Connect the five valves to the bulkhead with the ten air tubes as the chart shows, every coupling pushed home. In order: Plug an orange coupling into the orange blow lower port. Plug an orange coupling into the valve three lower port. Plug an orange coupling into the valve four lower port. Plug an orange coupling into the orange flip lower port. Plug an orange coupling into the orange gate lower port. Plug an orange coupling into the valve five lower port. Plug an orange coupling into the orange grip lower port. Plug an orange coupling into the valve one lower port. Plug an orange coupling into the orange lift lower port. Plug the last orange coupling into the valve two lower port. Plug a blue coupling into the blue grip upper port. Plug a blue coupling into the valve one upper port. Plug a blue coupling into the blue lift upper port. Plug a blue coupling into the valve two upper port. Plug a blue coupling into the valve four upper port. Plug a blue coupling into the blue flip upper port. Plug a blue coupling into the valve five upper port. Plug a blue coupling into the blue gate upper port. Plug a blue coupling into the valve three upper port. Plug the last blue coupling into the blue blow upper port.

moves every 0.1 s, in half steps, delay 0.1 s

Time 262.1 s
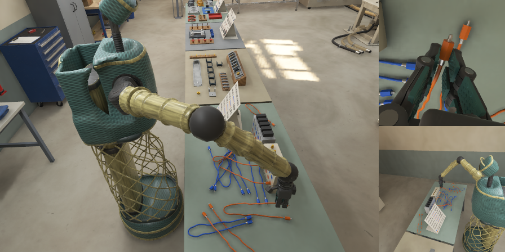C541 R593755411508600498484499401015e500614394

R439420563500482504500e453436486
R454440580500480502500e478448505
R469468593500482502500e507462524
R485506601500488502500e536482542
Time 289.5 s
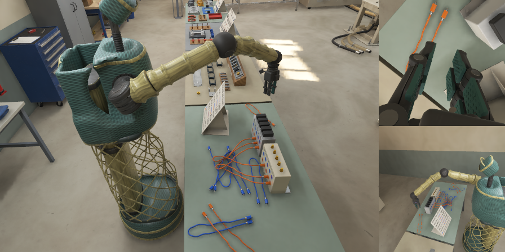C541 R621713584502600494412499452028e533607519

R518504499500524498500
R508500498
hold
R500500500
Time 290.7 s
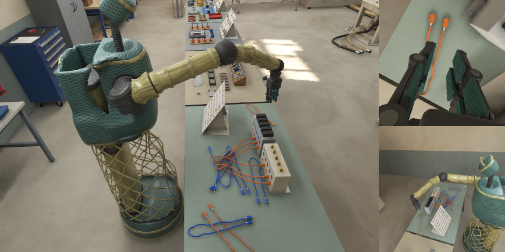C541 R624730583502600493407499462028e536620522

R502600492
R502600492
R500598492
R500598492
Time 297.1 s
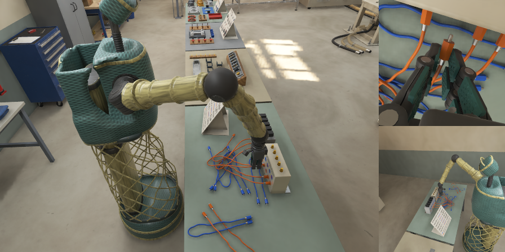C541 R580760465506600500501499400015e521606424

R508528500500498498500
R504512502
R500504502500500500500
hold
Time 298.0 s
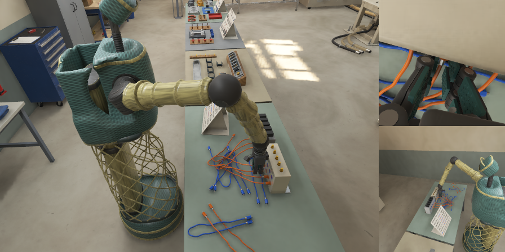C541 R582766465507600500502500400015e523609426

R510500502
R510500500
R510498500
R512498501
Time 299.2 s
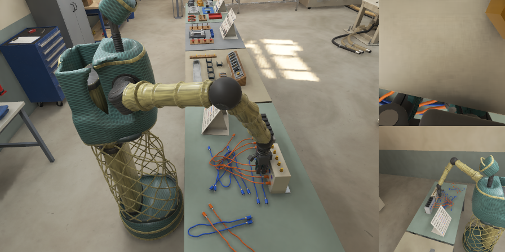C541 R586766466506600500502500400015e524612425

R498500500e496496496
R496498502e496496496
R496498502e500498500
hold
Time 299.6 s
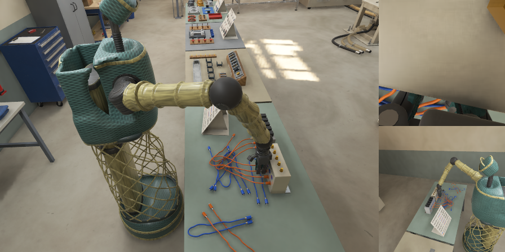C541 R586766466507600500501500400015e524611425

hold
R498498502500500500514
R498498502500500500513
hold
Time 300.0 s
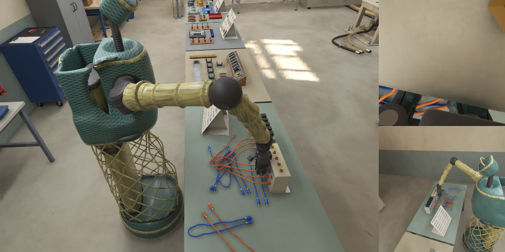C541 R586766466507600500501500400029e524611425

hold
hold
R496492500
R494482502
R490464507500498500500
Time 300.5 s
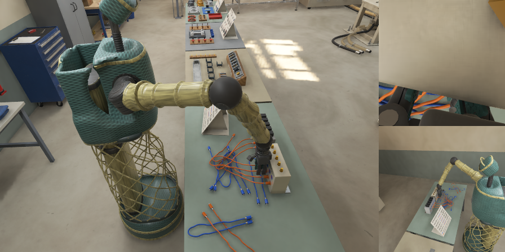C541 R585765465507600500501500400028e523609425

R485448515500496500500
R481430529500492500500e474450495
R476418545500486500500e472444499
R475416563500482502500e476444507
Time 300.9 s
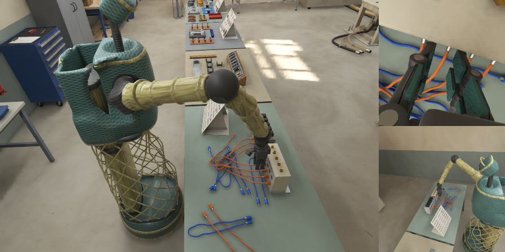C541 R582752470508600500506500400028e518599424

R474422581500478502500e485450519
R473436595500472502500e495458530
R473450603500470500500e502468538
R471464609500468500500e510478547
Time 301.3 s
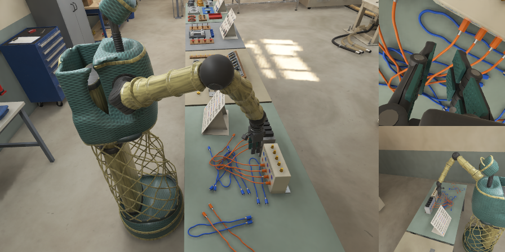C541 R576737488507600501524500403028e516589431

R468470613500466500500e515484553
R468472617500464502500e517488555
R468474617502460502500e519494555
R468474615502456500500e518496549
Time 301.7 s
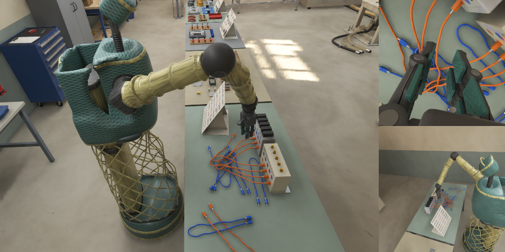C541 R569730512506600502549499413028e520585443

R468472613502452500500e518500547
R471476599502452500500e516504539
R476480583502456500500e514508531
R483484557500468500500e509508518
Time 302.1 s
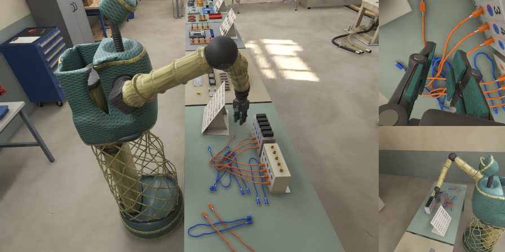C541 R562725535505600505576499435028e523585453

R490490536500480500500e505506510
R495496516502490500500e504504502
hold
R500500500
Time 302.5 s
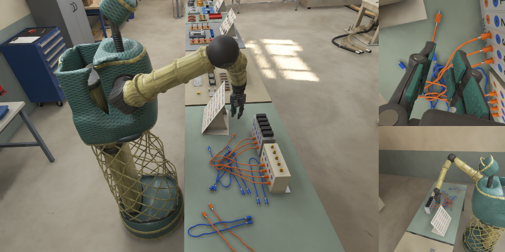C541 R560723541505600505584499446028e524586454

hold
R500502502
R498514502
R498532504
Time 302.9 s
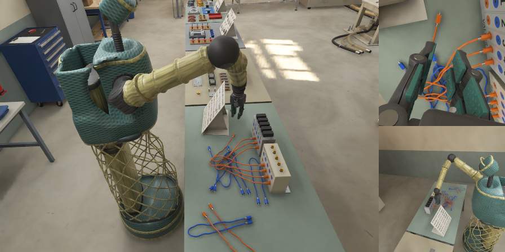C541 R560724542504600506584499446028e524586455

R498558510500498500500
R495580514500496500500e532546540
R493594516500496500500e536554542
R493598514e536558550
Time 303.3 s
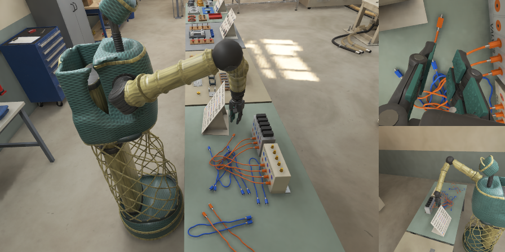C541 R559741544504600506585500448028e531595463

R493600514500496500500e533558552
R493598516e531562552
R493594512500498498500e528560547
R496586508500498498500e522556543
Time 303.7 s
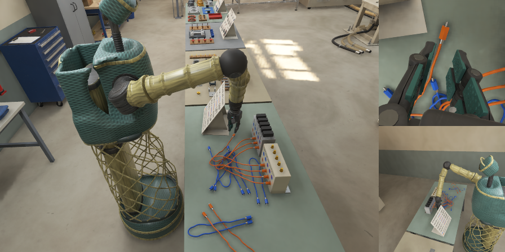C541 R558762547503600506586500449028e538609473

R498574504e518552535
R498560502e513540525
R498540502e509530518
R498522500
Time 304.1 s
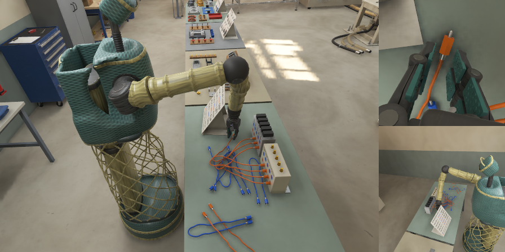C541 R558776548503600506587500450028e541618479

R500508500
hold
hold
R500502500500500500490
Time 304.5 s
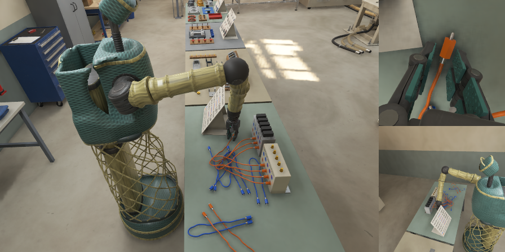C541 R558777548504600506587500450028e541619479

R500502500500500500490
R500502500500500500490
R500500500500500500482
hold
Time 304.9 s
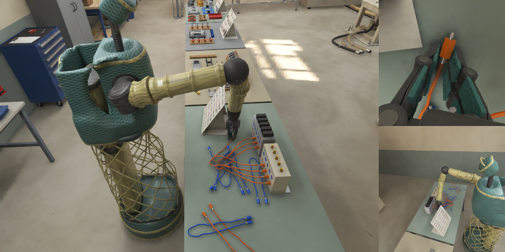C541 R558777548503600505587500450018e541619480

hold
hold
hold
hold
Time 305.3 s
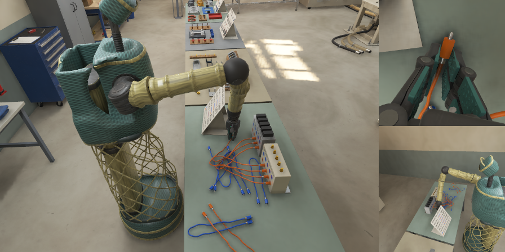C541 R558777548504600506587500450015e541619479

R500500500
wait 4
R500502500
hold
hold
R502494498
R502484498
R508464500500504500500
R516442501500510500500e489466479
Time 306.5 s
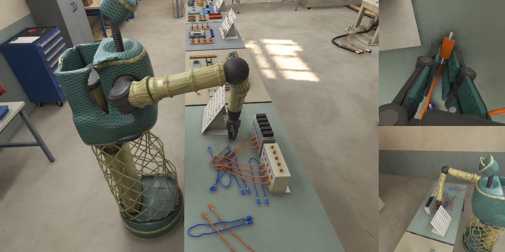C541 R558774547504600506586500450015e540616478

R530418499500516500500e484452465
R538402500500522500500e480448461
R546398498500528500500
R546404500500534500500
